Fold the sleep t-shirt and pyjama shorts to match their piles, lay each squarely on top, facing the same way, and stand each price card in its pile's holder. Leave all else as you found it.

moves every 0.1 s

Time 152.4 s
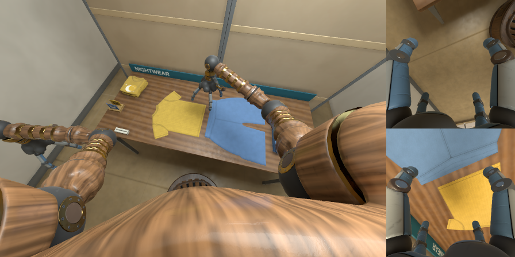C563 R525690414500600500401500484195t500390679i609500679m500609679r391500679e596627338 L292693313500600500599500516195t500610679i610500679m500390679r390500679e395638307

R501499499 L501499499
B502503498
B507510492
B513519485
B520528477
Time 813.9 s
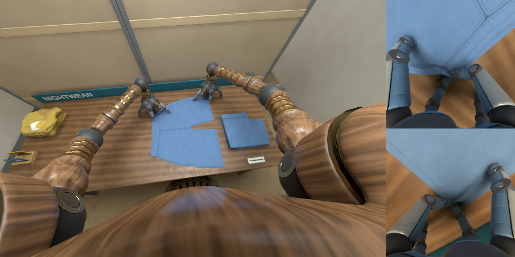C563 R530713430500600497484503599000t500491675i620500676m500511675r385500677e589613350 L423713390503599486516486402000t500513675i618500676m500493673r384500677e383633303

hold
hold
hold
hold
hold
hold
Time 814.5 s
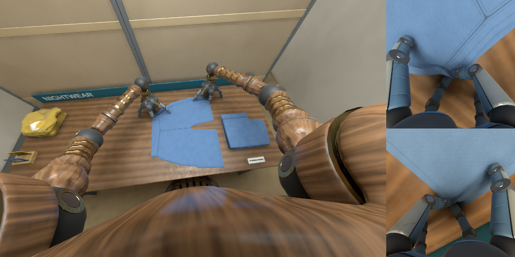C563 R530713430500600497484503599000t500491675i620500676m500511675r385500677e589613350 L423713390503599486516485402000t500513675i618500676m500493673r384500677e383633303

R501496497 L500499499501500501500
R501492496501500500500 L500498499502500501500
R501490495502500500500 L500497498502500501500m500527479
R502489494502500500500 L500497497503500501500t500480486
R502487492502500500500e509495499 L501496497503501501500
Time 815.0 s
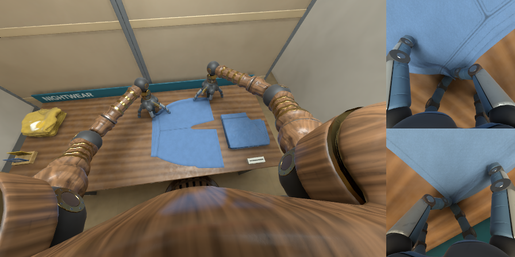C563 R531709428500600500484500599000t500491675i620500676m500511675r385500677e594613348 L423712390501599490516490402000t500513675i616500677m500494673r384500677e381634301

R502486491 L501495497503500500500i499500500
R502486489 L500494496504500500500
R501485486 L500494495505500501500
R501483483 L501492494504500501500
R502482480 L502490492503500501500
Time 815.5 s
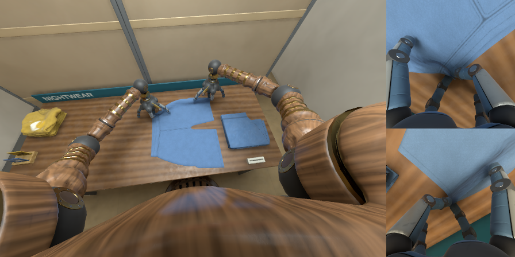C563 R532700421500600501484499599000t500491675i620500676m500511675r385500677e602611346 L424709388500600497516497401000t500513675i615500677m500494673r384500677e379636296

R502480479500500500500e515495495 L502486489502500500500
R503479477501500500500e518495493 L502483486502500500500
R503478475502500501500e520496490 L502482484502500500500e491500491
R503478473503500501500 L502483483502500500500
R503477471503500500500 L502482482503500501500
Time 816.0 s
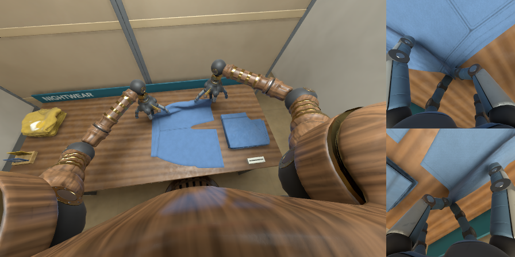C563 R533688408499600506484494599000t500491675i620500676m500511675r385500677e614609339 L425700381500600502516502401000t500513675i615500677m500494673r384500677e374638289

R503478470502500500500 L503483480503500501500
R503478470502500501500 L503484480503500500500
R503478470502500501500e518496488 L502485480503500500500
R504480470503500500500e517494489 L502485480503500501500
R504481471503500500500 L502485481503500501500
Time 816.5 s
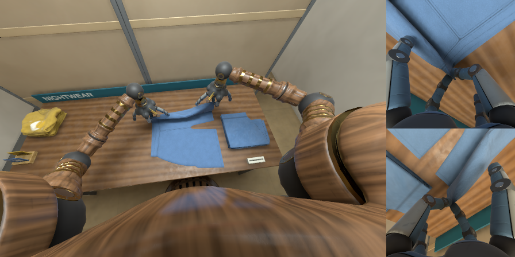C563 R535677392498599512485487598000t500492675i620500676m500511675r385500677e626608331 L426691371498600510516510402000t500513675i615500677m500494673r384500677e371641279

R503481472503500501500 L502486481504500501500
R503483473503500501500 L502487482504500501500e494502486
R502485475503499500500 L502489483504500501500e495501488
R502486477503500500500 L502490485503500500500e496501489
R503488479502500500500 L502491486503500500500
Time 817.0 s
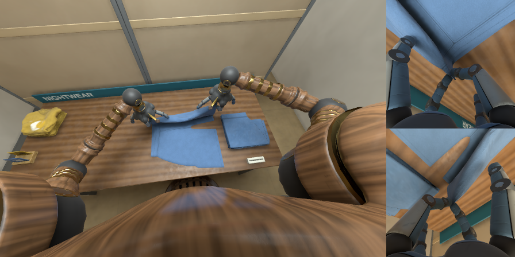C563 R537668379497598519485481597000t500492675i620500676m500511675r385500677e633607324 L427685362497598518516518403000t500513675i615500677m500494673r384500677e368643271

R502490481502500500500 L501492487503500501500
R502491483502500501500 L501493488
R501492485502500501500 L501493490502500500500
R501493487 L501495491502500500500
R501493488501500500500e503496499 L500495492
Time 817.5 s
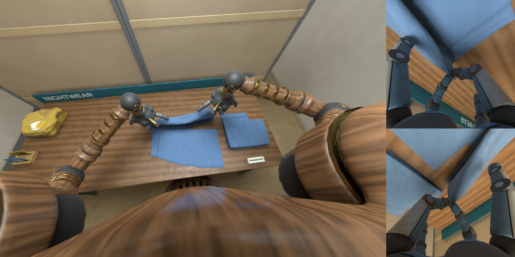C563 R538664371496597523485477596000t500492675i620500676m500511675r385500677e637608319 L428681357497598522515522404000t500513675i615500677m500494673r384500677e367644265

R501494490 L500496493501500500500
R501495491501500500500 L500496494
R501497494 L500497496501500500500
hold
hold
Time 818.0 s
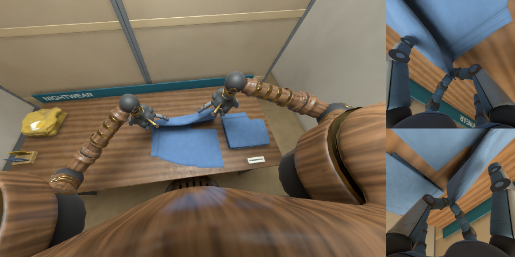C563 R538662368496597524485476596000t500492675i620500676m500511675r385500677e639607318 L428680355497597523515524404000t500513675i615500677m500494673r384500677e366644263

hold
R499499499
hold
R499498499
R499499499
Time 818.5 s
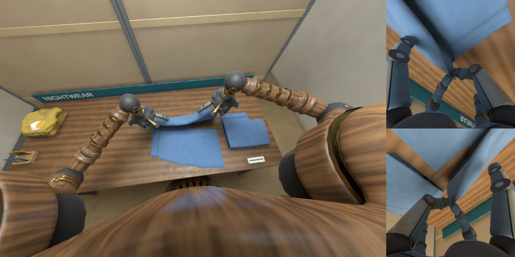C563 R538662368496597524485476596000t500492675i620500676m500511675r385500677e638607318 L428680355497597523515524404000t500513675i615500677m500494673r384500677e366644263

hold
hold
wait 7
R499499500 L500500500 B499500500
R499499501 L499500501 B498500500
R499499502 L499499502 B497500500
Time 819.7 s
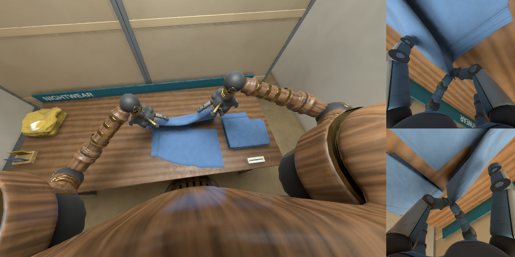C563 R537662369496597524485476596000t500492675i620500676m500511675r385500677e638607318 L428680356497597523515523404000t500513675i615500677m500494673r384500677e366644263

R500498503 L499499502 B496500500
R499499504 L499499503 B495500500
R499499505 L499499505 B494500500
R499499506 L498499506 B492500500
R498499507 L498499507 B491500500
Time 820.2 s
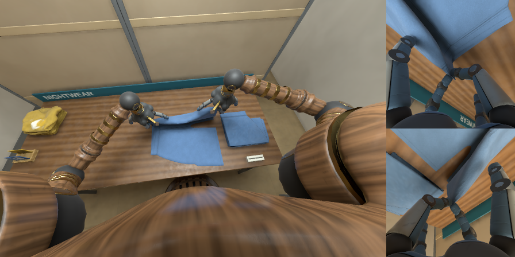C563 R537662372496597524485476596000t500492675i620500676m500511675r385500677e637606320 L427680359497597523515523404000t500513675i615500677m500494673r384500677e367644266

R498499507 L499499508 B491500500
R498499508 L499500508 B490500500
R499499510 L498500510 B489500500
R498499510 L498499511 B489500499
R498499511 L498499511 B488500499
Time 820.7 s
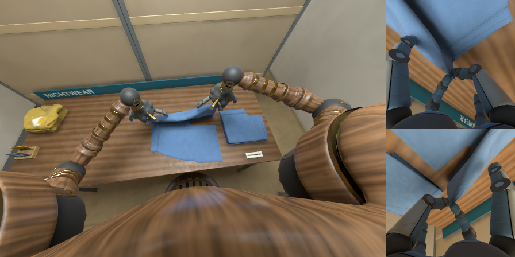C563 R536662378496597524485476596000t500492675i620500676m500511675r385500677e635606323 L427680365497597523515523404000t500513675i615500677m500494673r384500677e367642270

R498499512e495495508 L498499512e499494511 B487500500
R498499512 L497499512 B486500500
R498499513501500500500 L496499512501500501500 B486500500
R497499513 L497499513 B485500500
R497498514 L497499514 B484500500
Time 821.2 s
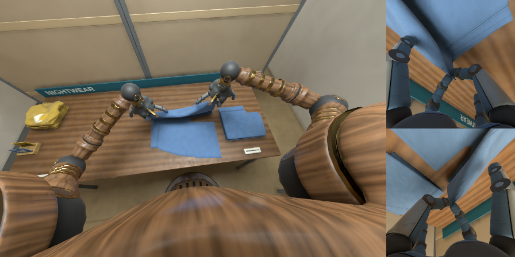C563 R535662385496597524485476596000t500492675i620500676m500511675r385500677e632605326 L425680372496597523515524404000t500513675i615500677m500494673r384500677e367640276

R498499514 L498499514 B484500500
R498499514 L498499515 B484500499
R497499515 L498499515 B484500499
R497499515e493495510 L497499515 B484500500
R498499515 L497499515 B483500500
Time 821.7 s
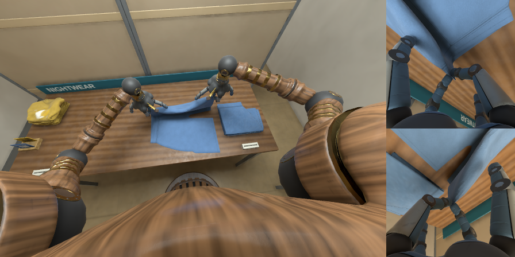C563 R534662394496597524485476596000t500492675i620500676m500511675r385500677e629603331 L424680381496597523515524404000t500513675i615500677m500494673r384500677e368638282

R497498516 L496499516e500492513 B483500500
R497498515 L497498515e500492513 B483500500
R497499515 L497499515e501493513 B483500500
R497499515 L498499515 B483500499
R498499515 L497499515 B484500500
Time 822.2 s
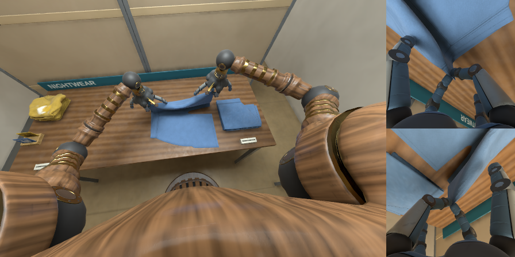C563 R532662403496597524485476596000t500492675i620500676m500511675r385500677e625601335 L422680390496597523515524404000t500513675i615500677m500494673r384500677e369634289

R498499514 L497499514 B484500500
R497499514 L497499514 B484500500
R497498514 L498499514 B485500499
R498498513 L498499513 B485500500
R498499513e492495508 L497499513 B485500500
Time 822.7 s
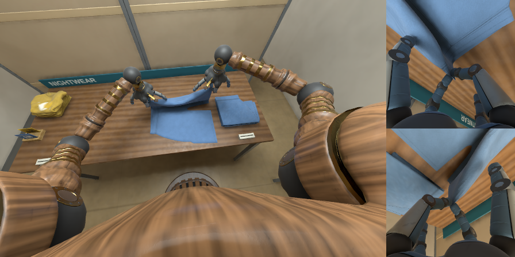C563 R531662412496597524485476596000t500492675i620500676m500511675r385500677e621601339 L421680399496597523515524404000t500513675i615500677m500494673r384500677e371631294

R498499512e492494509 L498499512 B486500500
R498498511 L498499511 B487500499
R498499511 L498499511 B488500500
R498499511 L498498511 B489500500
R498499509 L498499510e502492510 B489500500
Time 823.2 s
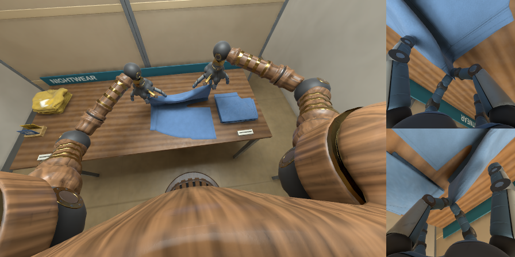C563 R530662419496597524485476596000t500492675i620500676m500511675r385500677e618599342 L420680406496597523515524404000t500513675i615500677m500494673r384500677e372628299

R498499508 L498499509 B490500500
R498498507 L498499507 B491500500
R499499507 L498499506 B492500500
R499499506 L499499506 B492500500
R499499505 L499499505 B493500500
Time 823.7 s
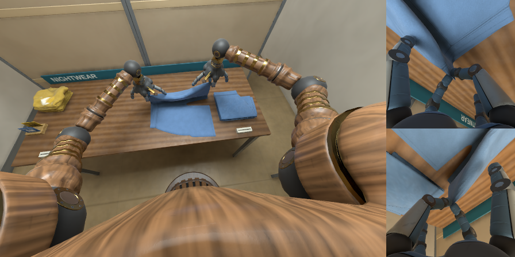C563 R529662423496597524485476596000t500492675i620500676m500511675r385500677e616598344 L419680410496597523515524404000t500513675i615500677m500494673r384500677e373626302

R499499504 L499499504 B495500499
R499499502 L499498503 B496500499
R500499502 L499499502 B497500500
R500499501 L499499501 B498500501
hold
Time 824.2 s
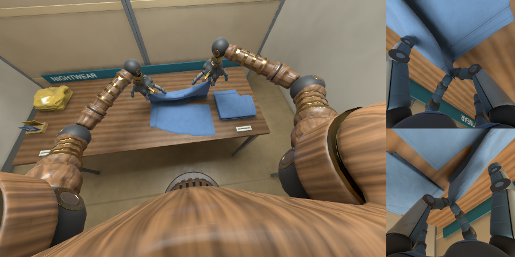C563 R529662425496597524485476596000t500492675i620500676m500511675r385500677e614598345 L419680412496597524515524404000t500513675i615500677m500494673r384500677e374625304

L500499499
hold
hold
R500501494501500500500 L500500495501500500500
R500504489502500500500 L500502492502500500500
R501506485503500501500 L500504489503500501500
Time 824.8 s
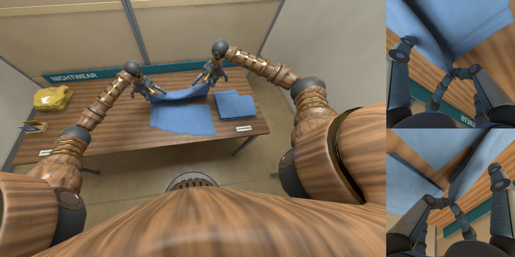C563 R529663423496597525485474595000t500492675i620500676m500511675r385500677e616599343 L419681411496597525515525404000t500513675i615500677m500494673r384500677e373626301

R501507483503500501500 L500504488504500501500
R502509479504500500500 L500506485505500500500
R501512475504500500500e511512486 L500507483506500501500m500527478
R502515471505500501500e513514482 L501510480506499501500
R503517468506499501500 L501511479507499501500
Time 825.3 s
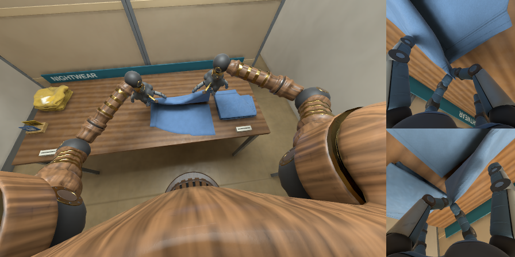C563 R530670412495594533485466593000t500492675i620500676m500511675r385500677e623606334 L419685403494594534515535407000t500513675i615500677m500494673r384500677e371635290

R503519465506499501500 L501512477508500501500e498519467
R504521463506500501500 L501512476509500501500e499519465
R504522462507500501500 L501513477509500502500e502519464
R504522464507500501500 L501514479509500502500e504518465
R504522466506500501500 L501513481508500501500e504516466
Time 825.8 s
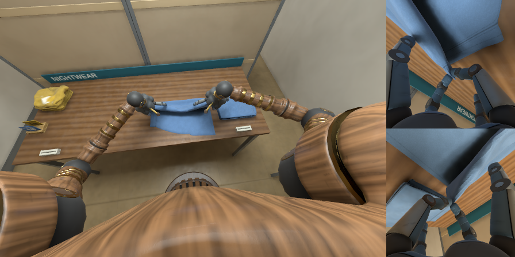C563 R532681393493589545486454588000t500492675i620500676m500511675r385500677e631618317 L420692392492586550514551415000t500513675i615500677m500494673r384500677e371646269

R504521468506500501500 L502512482507500501500e504513469
R503518472505500501500 L502510485507500501500e504510474
R503516476504500501500 L501509487506500501500e503507478
R503513481504500500500 L500508489505500501500e502505483
R502511484503500500500 L501506492504500501500
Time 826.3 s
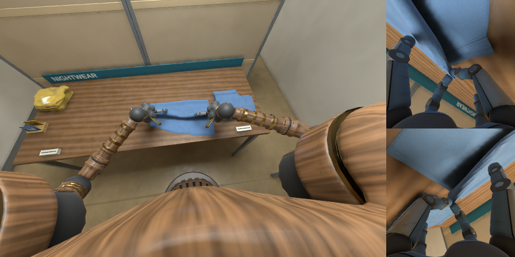C563 R533691380491584554486445583000t500492675i620500676m500511675r385500677e636625303 L420697385490579560513561422000t500513675i615500677m500494673r384500677e373651255

R502509487502500501500 L501504494503500500500
R502507489502500501500 L501503494502500500500
L500502496
R500500497 L499500498501500500500
hold
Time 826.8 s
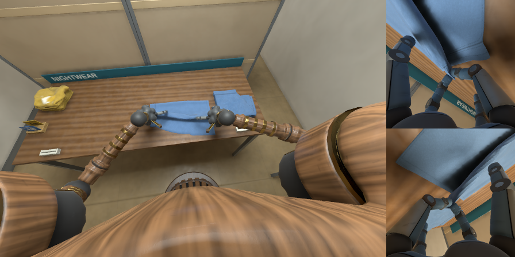C563 R534694376490582556487443581000t500492675i620500676m500511675r385500677e637627298 L421699384490577563512564424000t500513675i615500677m500494673r384500677e373652251

hold
hold
L500499499
R501499499
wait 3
R500500497 L500501497
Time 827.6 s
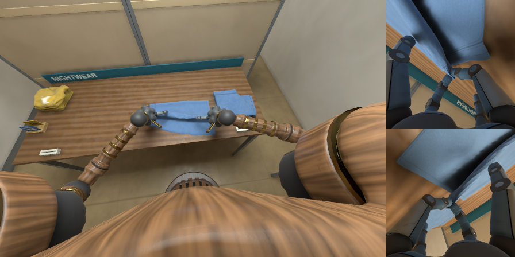C563 R534694376490582556487443581000t500492675i620500676m500511675r385500677e637627298 L421699384490577563512564424000t500513675i615500677m500494673r384500677e373652250

R501501494 L500502496
R501502490 L500502494500500501500
R501504488 L500503493499500501500
R502506487 L500505492
R502508486 L500507490498501500500
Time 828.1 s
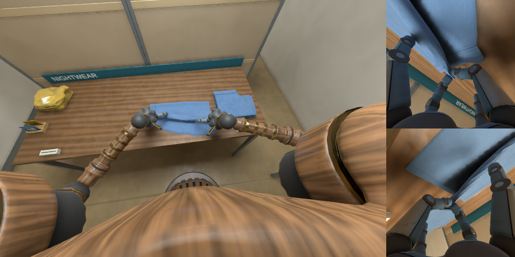C563 R535697371490582556487443581000t500492675i620500676m500511675r385500677e638628294 L421701381489577563512564424000t500513675i615500677m500494673r384500677e373652248

R501511485 L501507489498502501500
R501512487e501502495 L500508490
R501512489e500502496 L500508491498501500500
R501513490e499503495 L500508491497502501500
R501512492e499503495 L501507492497502501500
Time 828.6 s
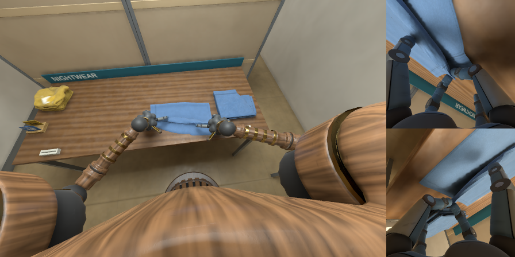C563 R535704365491582556487443581000t500492675i620500676m500511675r385500677e639629290 L421706376490579560508561421000t500513675i615500677m500494673r384500677e371651246

R501510493e499502497 L500506494498501501500
R501508495 L500504496
R500506497 L500503497499501500500
hold
hold
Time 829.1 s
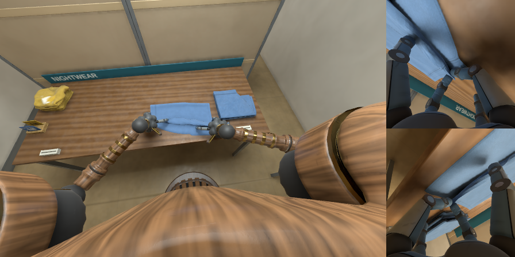C563 R535708363490582556487443581000t500492675i620500676m500511675r385500677e638630289 L421708374491581558506559419000t500513675i615500677m500494673r384500677e370650246

hold
R500499498498500499500 L500499498497500500500
R500499497496500499500t500518487m500471478 L500499497494500499500
R501499497496500499500t500515489m500474481 L501499497494500499500
R501499497496500499500t500514490i500500499m500476483 L501499497495500499500t500482488m500524481
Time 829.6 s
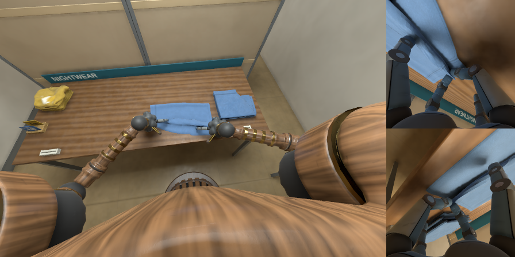C563 R536708362491585553486447583000t500492675i620500676m500511675r385500677e638630291 L421709373491585553507553416000t500513675i615500677m500494673r384500677e370650249

R500499496495500499500t500509494i507500496m500483489r492500496 L501498497495500499500t500487492i499500500m500518487
R500499497495500499500t500498500i515500491m500497498r483500491 L500498497495500499500t500488493i500499500m500515489
R500499497495500499500t500489504i519500488m500508503r474500484 L500499497495500500500t500493496i508500496m500509494r492500497
R501499497495500500500t500489504i516500489m500509504r482500489 L500499497496500500500t500501500i517500491m500496501r480500489
R501499497496500500500t500487503i513500490m499514504r486500489 L500499497496500499500t500509503i526500484m500485505r477500486
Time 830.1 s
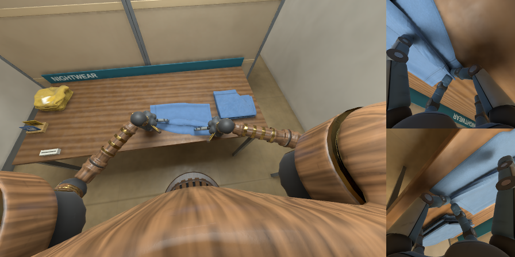C563 R536708360492589544486455588013t500483678i637500665m500516677r362500664e638628294 L422708372492589545507545411001t500514676i622500674m500493673r376500674e370649253

R500499497496500499500t500495501i509500493m500506502r492500494 L501499497495500499500t500508504i518500489m500485506r479500485
R500499497495500499500t500495500m500506500 L501499497495500499500t500511503i514500490m500483505r486500489
R501499498495500499500t500499500m500502500 L500500497495500499500t500504501i508500493m500493502
R501499497495500499500t500495500i502500498m500505500 L500499497495500499500t500506500m500493501
R500499497495500499500 L500499497495500499500
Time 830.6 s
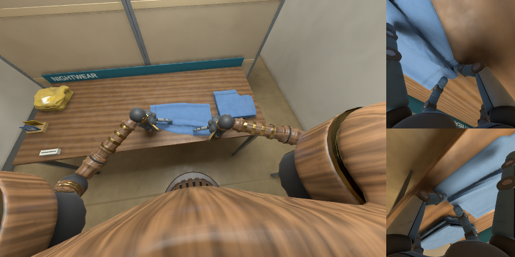C563 R536708359494593536485463592030t500475679i644500659m500524679r354500657e637627297 L422708370494593536508536407030t500525679i645500659m500475679r355500658e370649257

R500499497495500499500t500497500 L500499497496500500500m500497500
R500499496496500499500 L501499496496500500500
R501499492 L501499492
R502499487499500500500 L501497487
R503496485 L502494484
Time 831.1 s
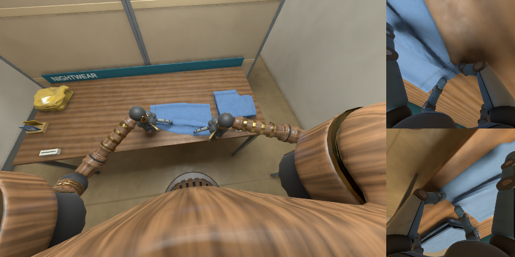C563 R537708355495595530485469594035t500472679i644500659m500527679r354500657e637627298 L422708366495595531508531405036t500528679i646500657m500472679r354500658e370649257

R503491485 L503491485
R501485487 L502485488
R501480490 L501480490
R501476494 L500476494e494494505
R500475497 L500475497
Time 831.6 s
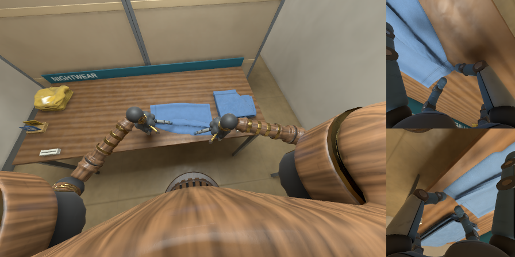C563 R538699350495595531485469594035t500472679i644500659m500527679r354500658e640624296 L423699361495595531508531405036t500528679i646500657m500472679r354500658e367647255

R500480498 L500480499
R500487499 L500487499
R499493499 L501493499
Re499498505
hold
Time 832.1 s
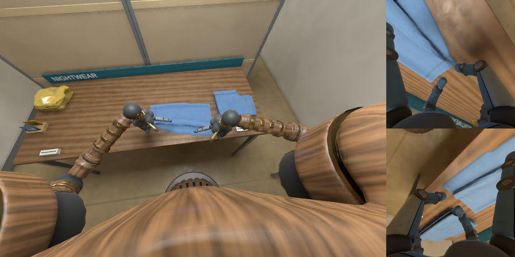C563 R538693349495595530485469594035t500472679i644500659m500527679r354500657e641622298 L424693361495595531508531405036t500528679i646500657m500472679r354500658e367646257

hold
R499500503499501499500 L501500502498499500500
R497500507498502498500 L503500506497499500500
R496500510496503498500 L505500509496499501500
R495500513495504498500 L506500511495498501500
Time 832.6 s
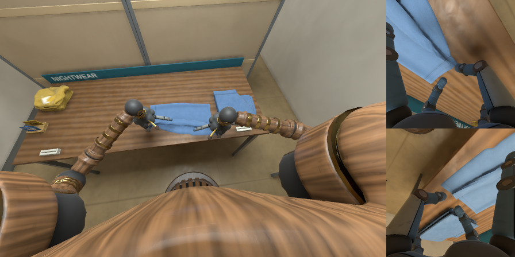C563 R537693352498596527487473595035t500472679i644500659m500527679r354500658e638624302 L425693363494596527509527404036t500528679i646500657m500472679r354500658e369646263

R494502517495504497500 L507501514494497502500
R493503520494505496500 L508502517493497502500
R492504524492506495500 L508504521492497502500
R492505528491507495500 L508506523491496503500
R492507530490508495500e468502534 L508508524490496503500
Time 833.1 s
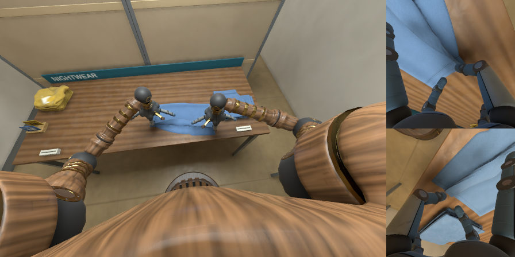C563 R533695364507599512496488599035t500472679i644500660m500527679r354500658e624628316 L429695373489599511515512402036t500528679i646500657m500472679r354500658e376644283

R493509531491508494500 L507509525490496503500
R493510532493507495500 L505510525492498502500
R494511532496507498500 L503513523495500501500e513486530
R496513529499506499500 L501516520
R497515525501505500500 L500518516501502500500
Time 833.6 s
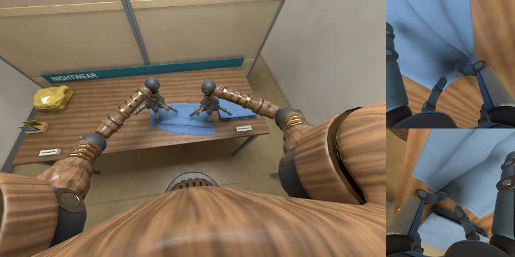C563 R531702381515599498509501600035t500472679i644500660m500527679r354500658e609628329 L431703386485599496518499402036t500528679i646500657m500472679r354500658e385637301

R498514514501504500500 L500516508501503500500
R500512504 L500512500501503500500
R501511496502501500500e500503498 L501510494502503500500
R502509492 L502507492
R501504492 L502503492501502500500
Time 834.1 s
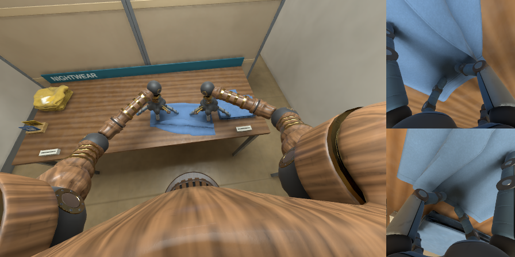C563 R530709384515599498514500599035t500472679i644500660m500527679r354500658e607630329 L432710387485599498513500401036t500528679i646500657m500472679r354500658e386639300

R501501492500499501500 L501501493500503500500
R501500493500498501500 L501500493500503499500
R501500492 L501500492500503499500
R501499490500499500500 L501499491500503500500
R501499489500498500500 L501499491500504500500e497498499
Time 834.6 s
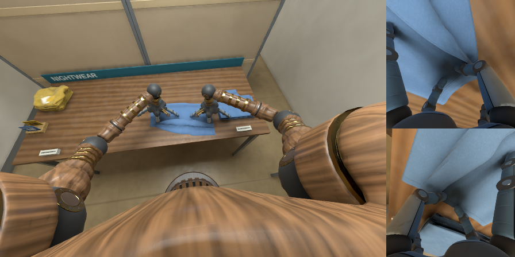C563 R531709380514599498511500599035t500472679i644500660m500527679r354500658e609631326 L433710383485599499508500400036t500528679i646500657m500472679r354500658e385640297

R501500488500497500500 L502499489500504500500
R502500486 L502499488500505500500
R502500484500498500500 L503500486499506500500
R502500483500497501500 L503499486499506500500
R502500481500496501500e508499494 L503499485500507500500
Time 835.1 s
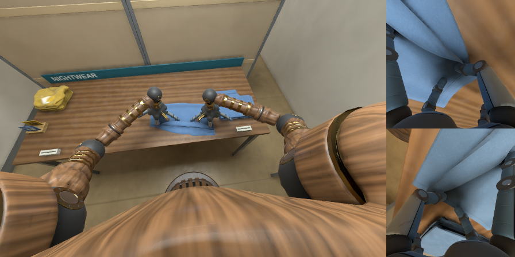C563 R532710372513599500506500600035t500472679i644500659m500527679r354500658e613632322 L434710377485599500497500400036t500528679i646500657m500472679r354500658e382641293

R502500480500496500500 L502500485500508500500
R502499479500496500500 L502500485500508500500
R502499477499495500500 L503499486500508500500
R502500476499495500500 L503499486499508500500
R501500476500495500500 L502499486499508500500
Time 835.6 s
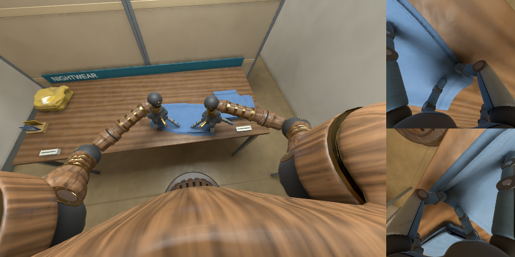C563 R533710361513599501498500600035t500472679i644500659m500527679r354500658e618632317 L436710370485599503482500402036t500528679i646500657m500472679r354500658e379642288

R501499477500494500500 L502499487500508500500e493497497
R501499478499494500500 L502499488500508500500
R501499481499495500500 L502499489500507500500
R501499485500496500500 L501499490500506500500
R501498488500497500500e503496501 L501499491499505500500
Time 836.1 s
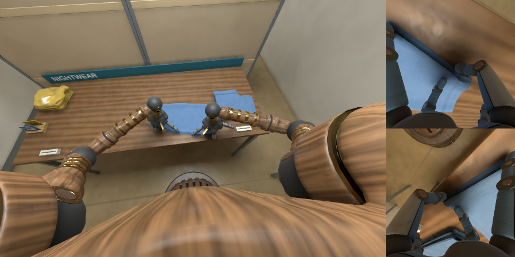C563 R533710350512599502487499599035t500472679i644500659m500527679r354500658e622632313 L437710364486599505468500405036t500528679i646500657m500472679r354500658e375641284

R501496490499498500500 L501497491499504500500
R500494492499498500500 L501494492500503500500
R500491494 L500491493500502500500
R500490495 L500490494
R501491496 L500490495500501500500
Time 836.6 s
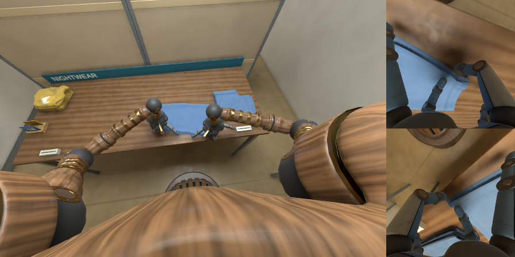C563 R534706347512599502485500599035t500472679i644500659m500527679r354500658e624630313 L437707360486599506463500407036t500528679i646500657m500472679r354500658e373641283

R500492497500499500500 L500491495
R500493498 L500493496500501500500
R500496498 L500496497
hold
hold
hold
